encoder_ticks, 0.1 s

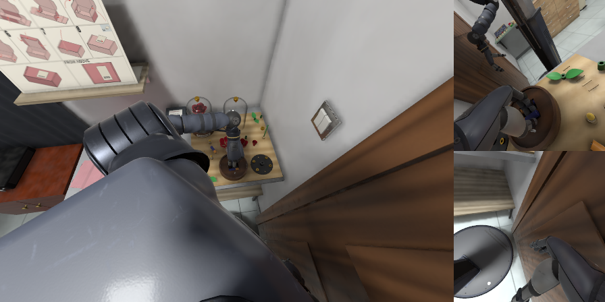R joints -46 5 -9 126 0 -68 3, 153 -164 807, -43 0 -90, 89 15 -43, 96, tips 15 -12 123, 21 106 124, 4 106 125, -13 107 122, -28 104 102. L joints 4 49 -26 95 83 -87 -106, 319 295 848, 0 0 -100, 54 84 0, 10, tips 14 -34 124, 24 -59 125, 6 -59 125, -10 -43 56, -22 -41 51. Torso joints 843. Base. Head 51 60. Camera 92 51 1537, 31 38 -87, 77 -63 0
1529,2110,1941,3481,2052,1272,2081,96,15,-12,123,21,106,124,4,106,125,-13,107,122,-28,104,102,2091,2606,1755,3129,2987,1057,839,10,14,-34,124,24,-59,125,6,-59,125,-10,-43,56,-22,-41,51,843,0,0,2048,2625,2733

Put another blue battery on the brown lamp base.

1530,2110,1941,3481,2052,1272,2081,96,15,-12,123,21,106,124,4,106,125,-13,107,122,-28,104,102,2091,2606,1754,3127,2988,1057,837,13,14,-32,124,24,-61,125,6,-61,125,-10,-42,56,-21,-41,51,843,0,0,2048,2624,2733
